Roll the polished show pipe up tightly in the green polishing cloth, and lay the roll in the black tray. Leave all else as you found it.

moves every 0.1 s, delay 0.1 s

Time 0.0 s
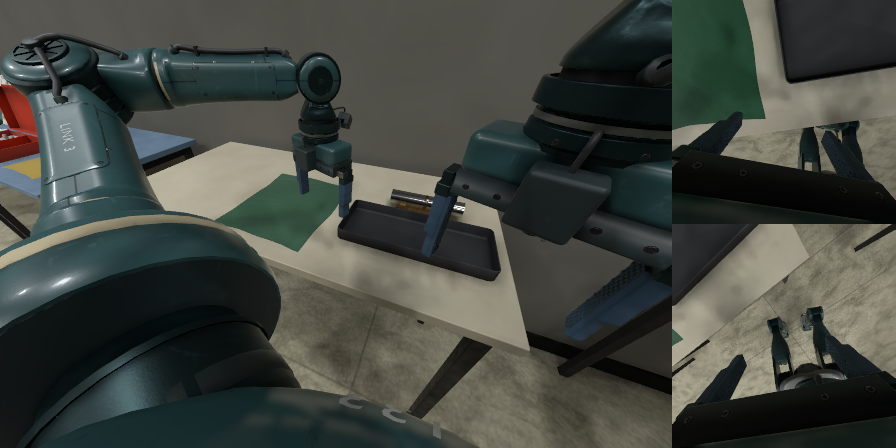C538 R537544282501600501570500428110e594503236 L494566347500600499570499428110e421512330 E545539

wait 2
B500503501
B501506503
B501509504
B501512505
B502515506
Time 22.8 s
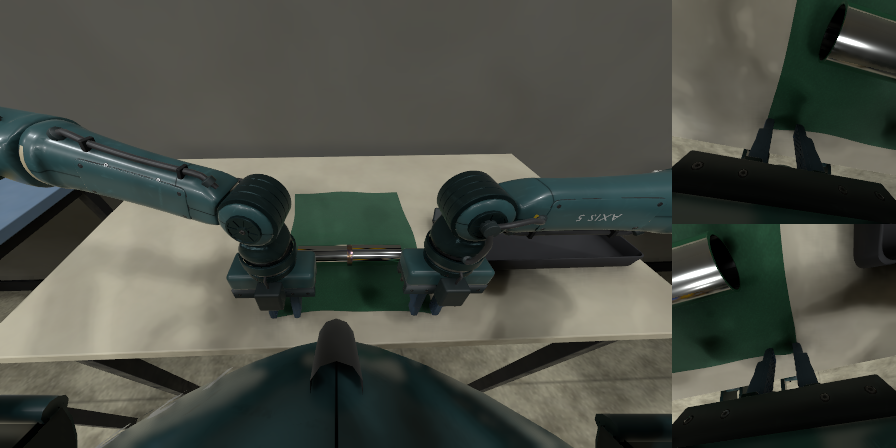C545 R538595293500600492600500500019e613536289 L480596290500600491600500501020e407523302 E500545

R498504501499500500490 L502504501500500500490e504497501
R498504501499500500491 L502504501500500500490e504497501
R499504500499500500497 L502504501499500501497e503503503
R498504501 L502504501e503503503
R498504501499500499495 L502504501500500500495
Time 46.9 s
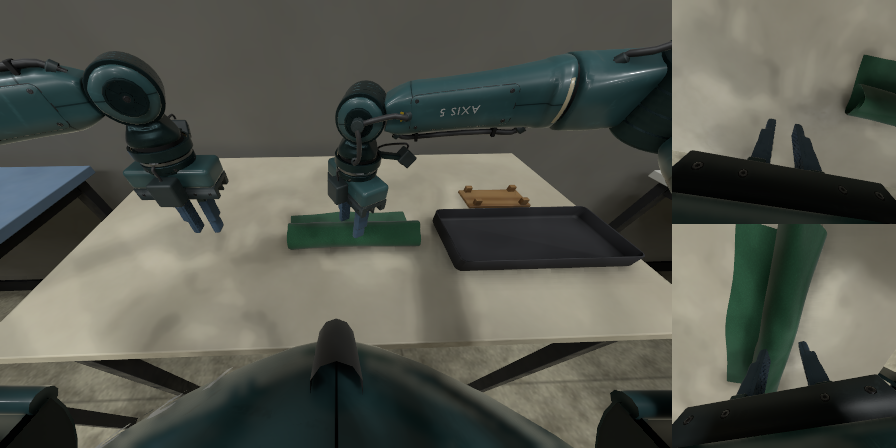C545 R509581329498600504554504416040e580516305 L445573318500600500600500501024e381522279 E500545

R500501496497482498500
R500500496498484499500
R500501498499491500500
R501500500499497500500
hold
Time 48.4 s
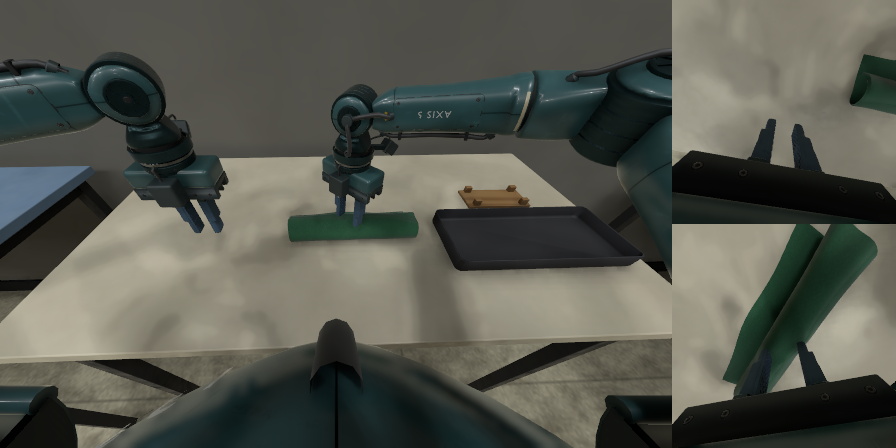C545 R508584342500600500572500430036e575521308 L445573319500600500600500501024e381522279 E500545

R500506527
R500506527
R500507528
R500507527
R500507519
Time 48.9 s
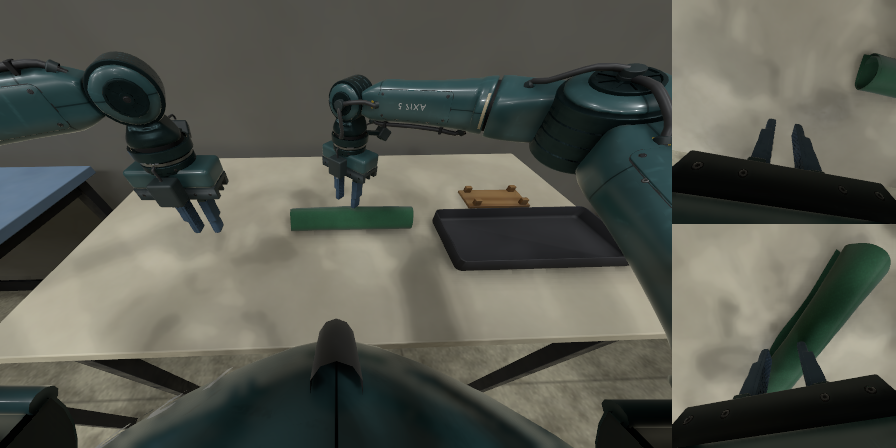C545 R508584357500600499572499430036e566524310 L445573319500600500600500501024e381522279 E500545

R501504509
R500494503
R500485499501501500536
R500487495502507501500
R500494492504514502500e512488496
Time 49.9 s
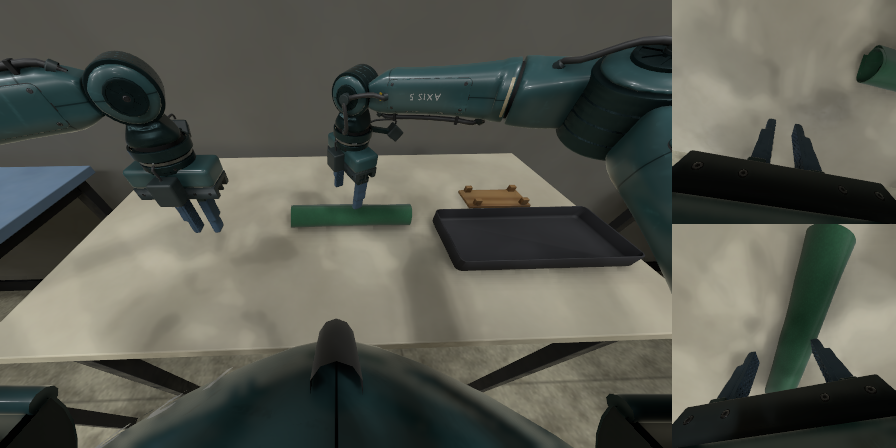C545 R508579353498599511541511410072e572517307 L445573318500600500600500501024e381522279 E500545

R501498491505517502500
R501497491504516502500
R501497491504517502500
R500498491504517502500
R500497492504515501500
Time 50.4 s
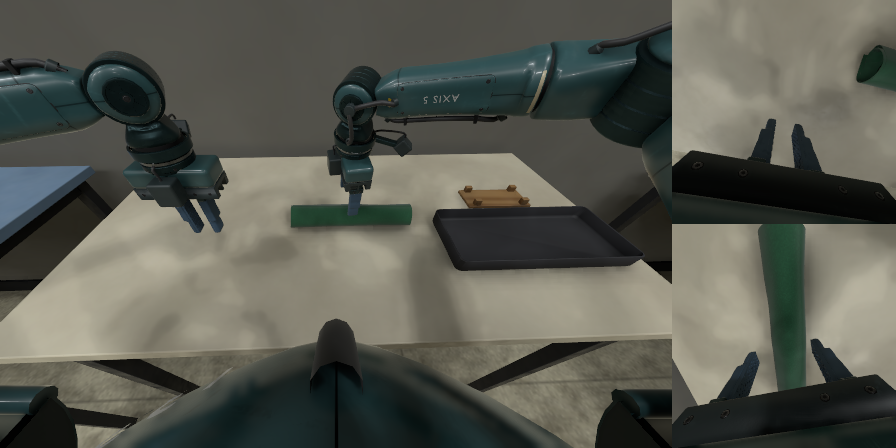C545 R509578348499598520510520403072e576513305 L445573318500600500600500501024e381522279 E500545

R500498495502510501500
R500500498
hold
hold
R501510502500500500480
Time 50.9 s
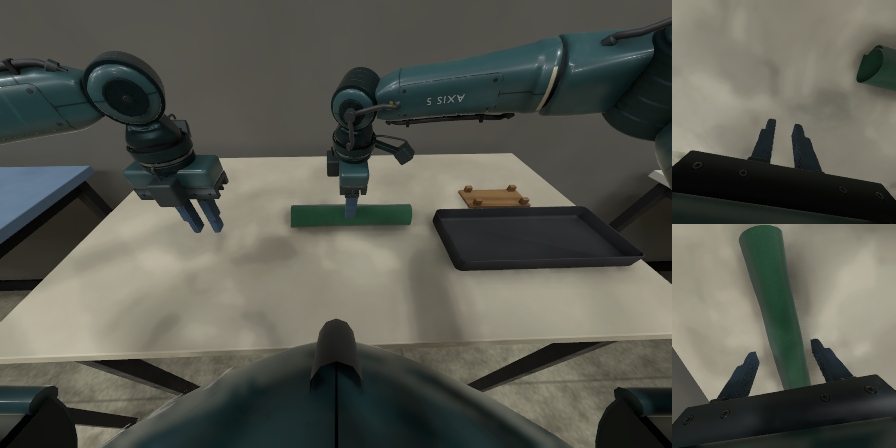C545 R509578346500597522501522403072e576512304 L445573318500600500600500501024e381522279 E500545

R502521504500501500500
R502524505
R501521505
R500519504e496506503
R500517504
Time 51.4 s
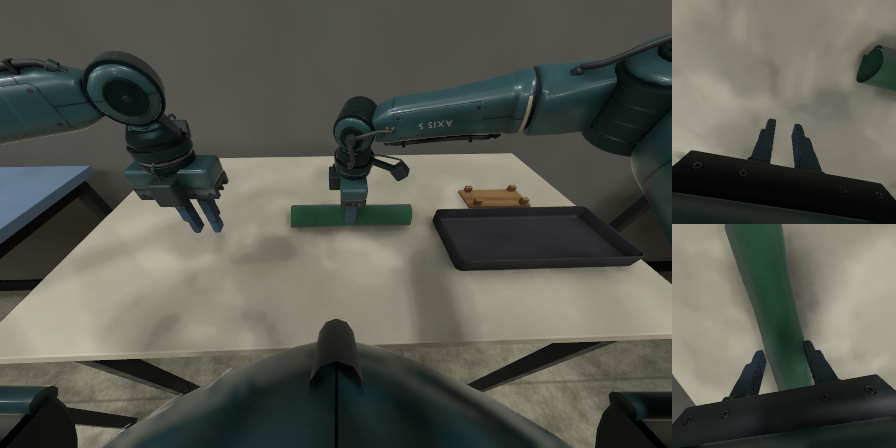C545 R509589349500598522500522402052e575517306 L445573318500600500600500501024e381522279 E500545

R500510502
hold
hold
R500500500500501500478
hold
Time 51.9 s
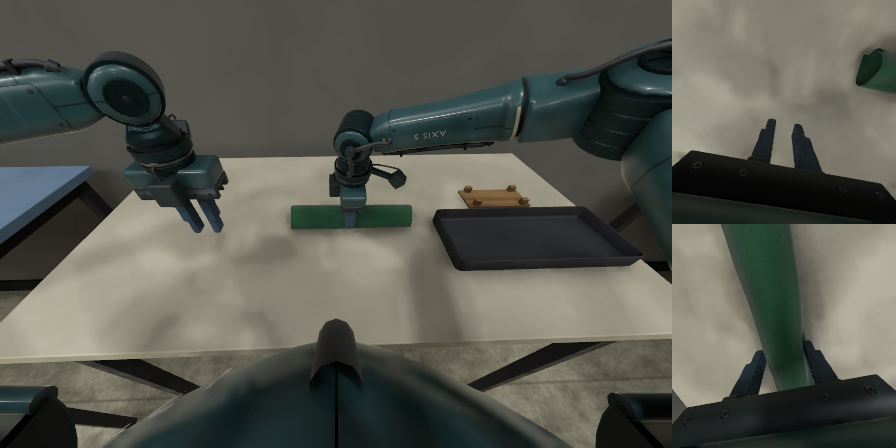C545 R509592350500597522500522403049e574518307 L445573318500600500600500501024e381522279 E500545

hold
hold
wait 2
R500477500
R503454501
R515449500500499500500
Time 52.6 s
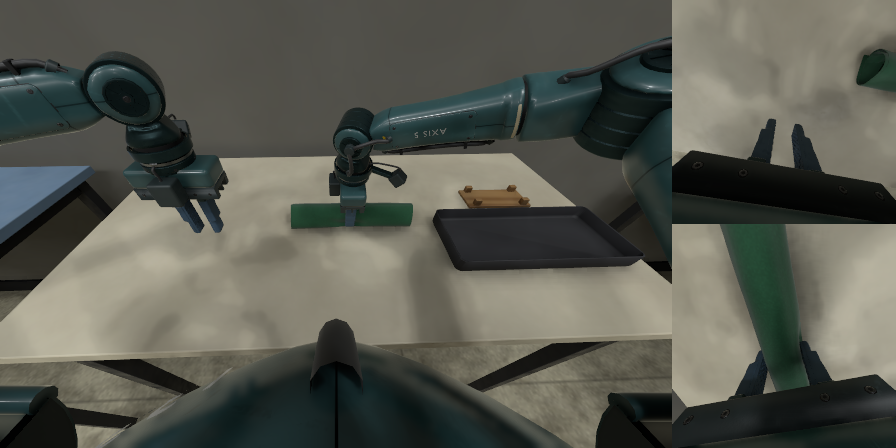C545 R510582350500598522499522402043e576514305 L445573318500600500600500501024e381522279 E500545

R528456498498499500500
R541473497495500500500
R550488496494500499500
R554496495494500499500e537502483
R555497495494500500500e536503481
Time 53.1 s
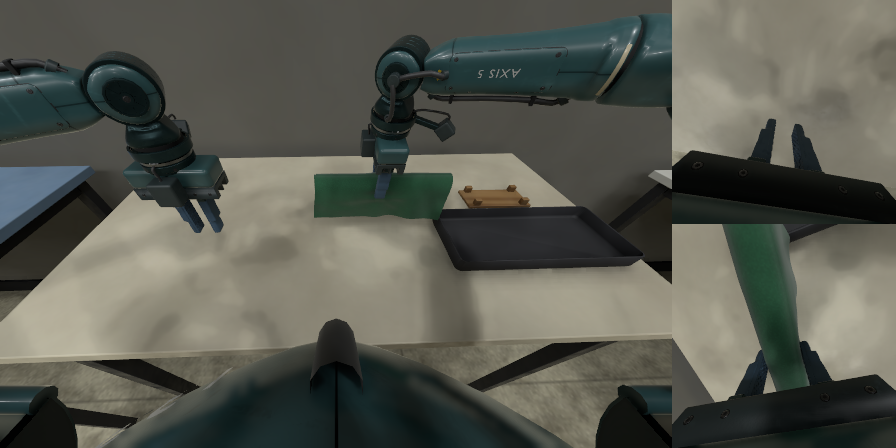C545 R530570348500599515500515401043e593511297 L445573318500600500600500501024e381522279 E500545

R554497495494499500500e534505480
R553497496494499500500
R554497496494500499500
R554497496494500499500
R554497496494500500500
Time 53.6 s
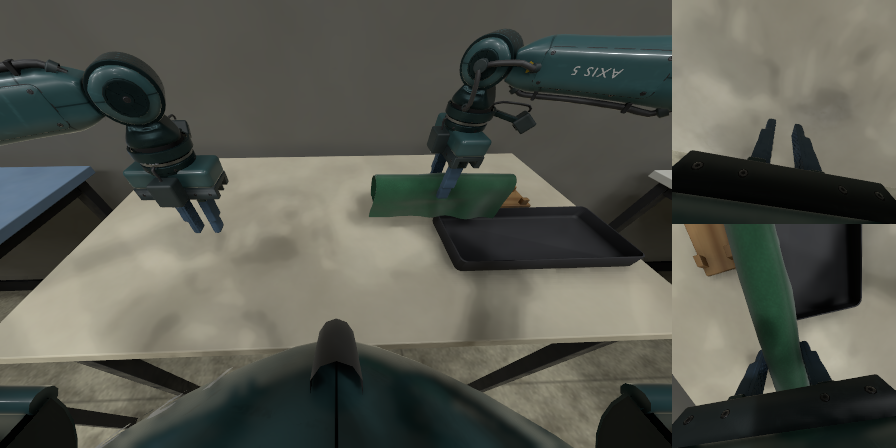C545 R560569345500600503501503400043e610515286 L445574318500600500600500501024e381522279 E500545

R554497496494500500500
R554497495494500499500e515504484
R553498495494500499500e512503486
R551502496494499499500e510506489
R547509496494499499500e508508493
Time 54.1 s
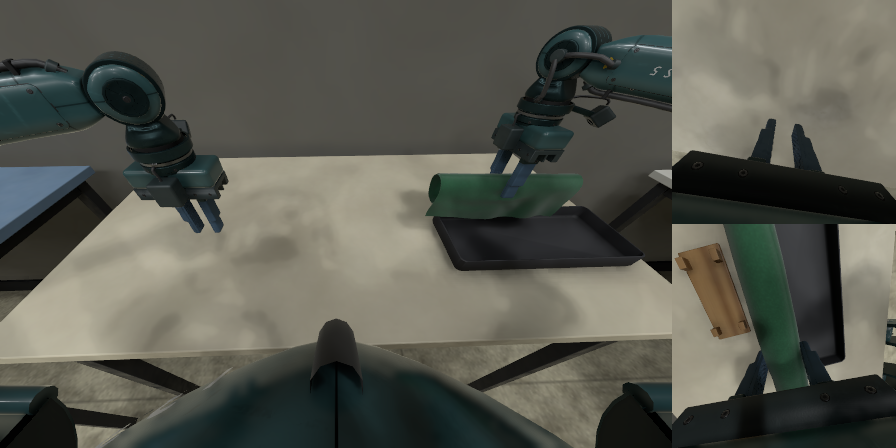C545 R590568342500600491502491400043e618519278 L445573318500600500600500501024e381522279 E500545

R532522497e507510495
R516530499499500500500e505511497
R505520500
R501505500
hold
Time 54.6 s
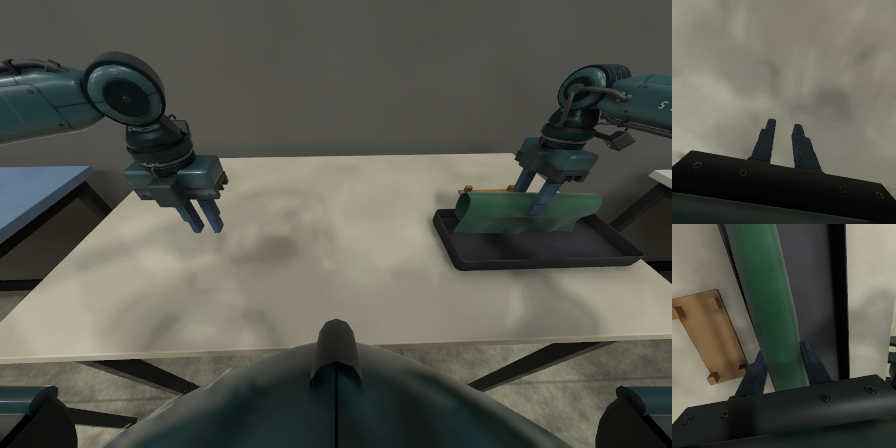C545 R602579341500599486502486401043e621523276 L445573318500600500600500501024e381522279 E500545

hold
hold
R501507498
R503515495
R503516489
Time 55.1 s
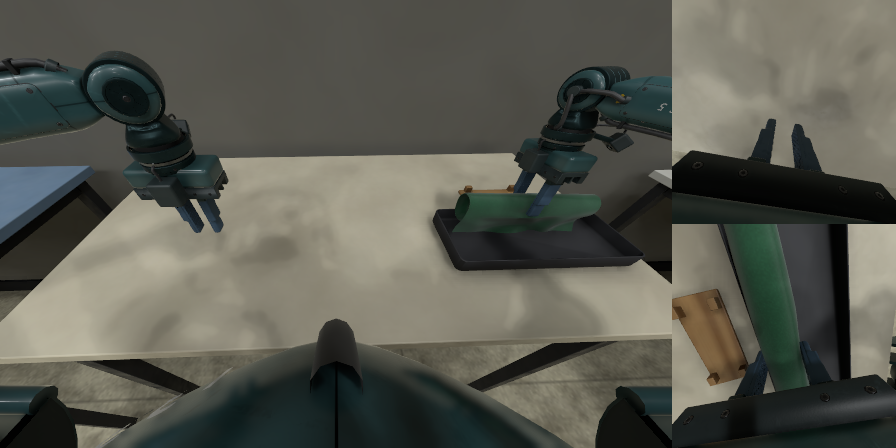C545 R603582340501599486503486401043e622525275 L445573318500600500600500501024e381522279 E500545

R501511483
R500508482500499500500
R500508485
R500509489
R500508491
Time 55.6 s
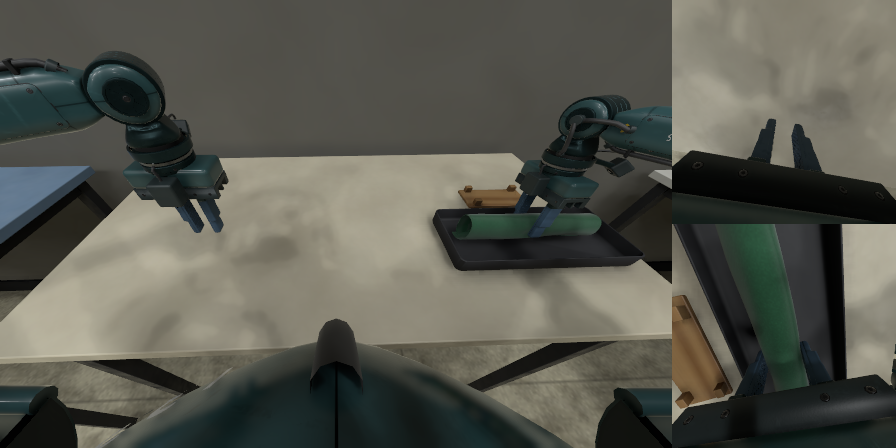C545 R603589332501599486503486401043e626528269 L445573318500600500600500501024e381522279 E500545

R500504494
hold
R500499500
hold
R500500500500500500523
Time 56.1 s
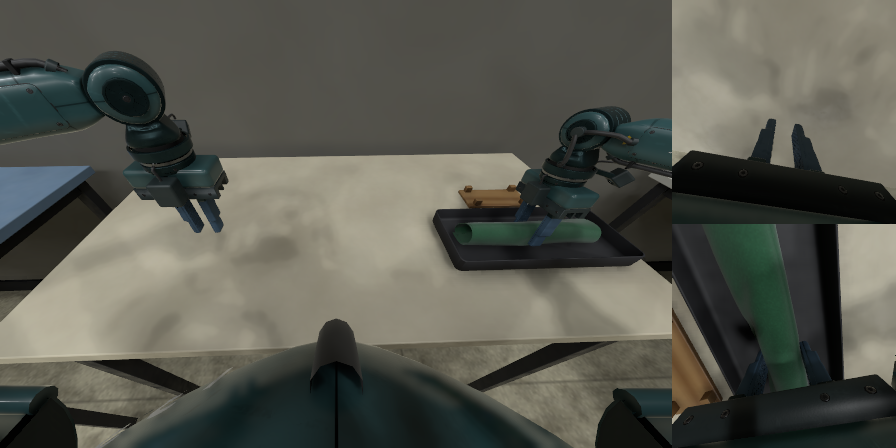C545 R603590331501599486503486401043e627528268 L445573318500600500600500501024e381522279 E500545

hold
hold
hold
R500500500
R500488502
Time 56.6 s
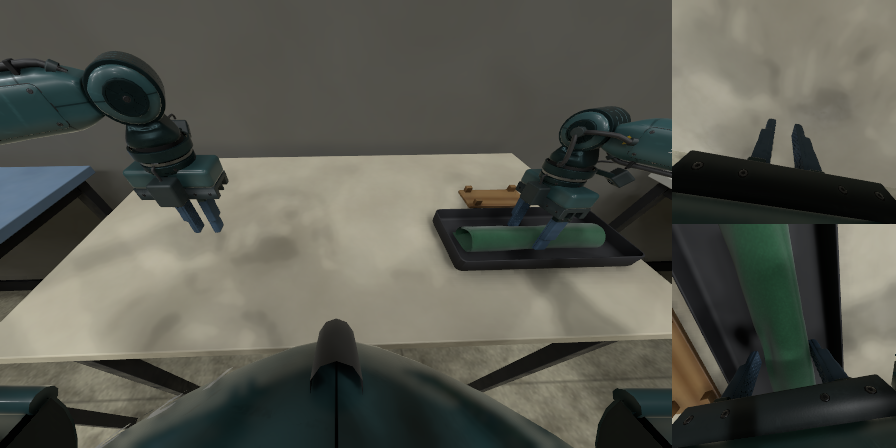C545 R603590331501599486503486401066e627528268 L445573318500600500600500501024e381522279 E500545

R500471504
R500459502e498487499
R500455497e498485498
R500453493e499486495
R500453491e499487495
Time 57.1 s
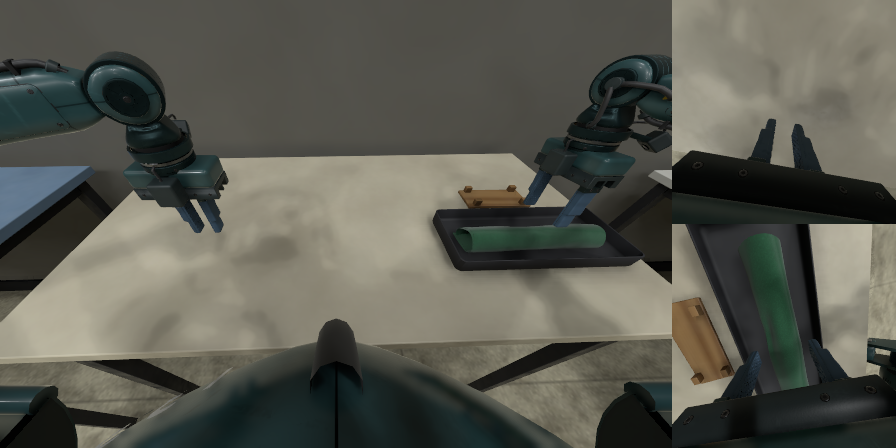C545 R603569330501599486503486401066e626522266 L445573318500600500600500501024e381522279 E500545

R500467493
R500487497
hold
hold
R500512498507500500492
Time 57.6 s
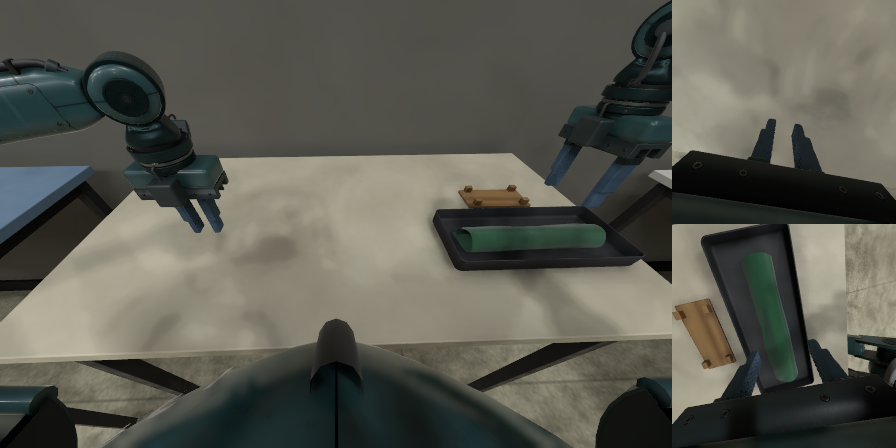C545 R603561328501599486503486401066e626520266 L445573318500600500600500501024e381522279 E500545

R500523496514500500500
R501526495517500501500
R500525496517500501500
R499525497516500501500
R499525498515500501500
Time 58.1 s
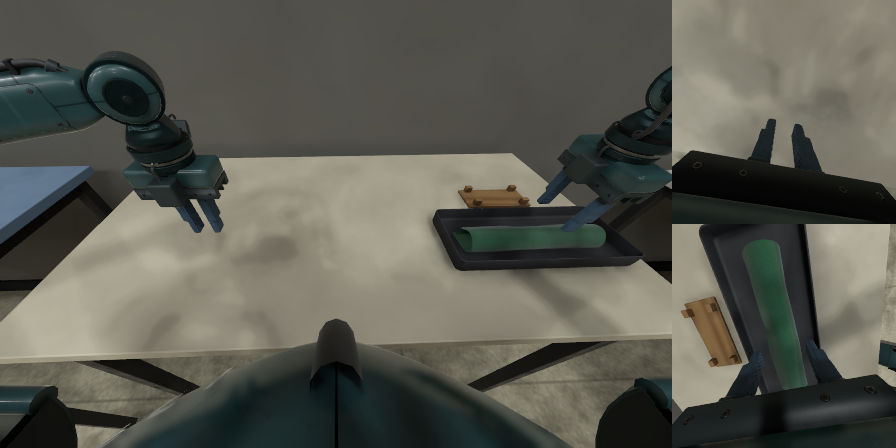C545 R603574326500599516503516401058e633531250 L445573318500600500600500501024e381522279 E500545

R500529501511500501500
R500532504505500501500
R499530505
R500523505
R500512503
